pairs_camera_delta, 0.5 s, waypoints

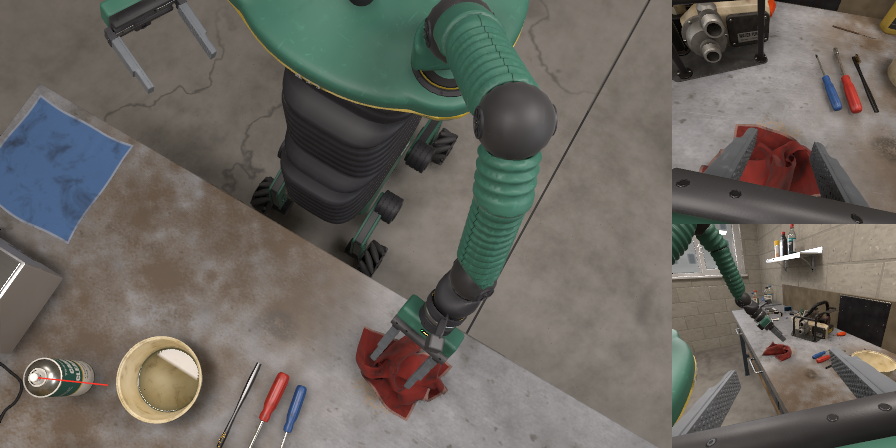R -259 -260 1116, 57 82 2, -77 54 -32, 110. L 105 255 1209, -41 66 63, -77 -62 16, 66. Camera 2240, 0 -23 -97

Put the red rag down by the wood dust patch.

R: position x=+0 y=+0 z=+0 rotation rx=+0.0 ry=+0.0 rz=+0.1 | L: position x=+11 y=-27 z=-49 rotation rx=+0.1 ry=-0.2 rz=-0.1
